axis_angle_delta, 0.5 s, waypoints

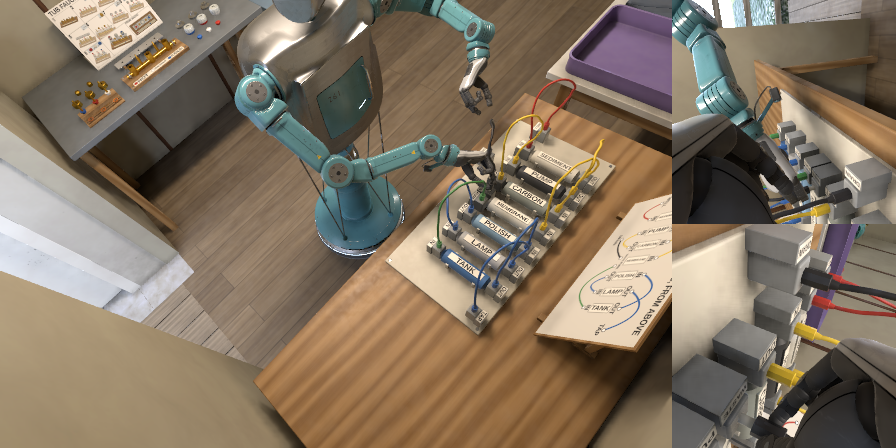R 596 105 96, 87 -18 -47, 18 98 -4, 3, tips 16 34 124, 17 59 125, 7 45 63. L 437 282 169, 76 -13 -63, 17 99 0, 17, tips 15 -24 124, 15 -70 126, 6 -44 74. Base. Camera 870 -546 1147, -45 21 -87, 70 69 -20

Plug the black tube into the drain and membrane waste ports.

right position: -0.2 -0.2 -1.2; gripper: 0.0; thumb: 0.2 1.5 -0.5; index: 0.2 -1.4 -0.5; middle: 0.0 0.0 0.0
left position: 0.0 0.0 0.0; gripper: 1.8; thumb: 0.0 0.0 0.0; index: 0.0 0.0 0.0; middle: 0.0 0.0 0.0
base: 0.0 -0.1 0.0
